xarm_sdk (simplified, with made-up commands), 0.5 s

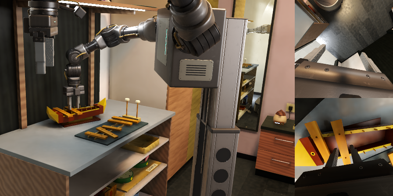R 520 -538 93, 0 0 -100, -82 -57 0, 37. L 497 393 467, 0 0 -100, 0 100 0, 110. Base. Camera 351 1194 588, -14 -96 -24, -99 13 5
right.set_servo_cartesian([520.4, -537.7, 93.4, -179.9, 0.2, -55.1])
right.set_gripper_position(286)
left.set_servo_cartesian([497.2, 392.6, 466.6, 180.0, -0.1, -179.9])
left.set_gripper_position(850)
base.move(0.0, 0.0, 0.0)

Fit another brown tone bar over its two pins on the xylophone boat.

right.set_servo_cartesian([421.6, -514.4, 108.0, -179.9, 0.4, -45.0])
right.set_gripper_position(317)
left.set_servo_cartesian([496.6, 392.7, 466.9, 180.0, 0.0, -179.9])
base.move(-0.1, 0.0, 0.0)
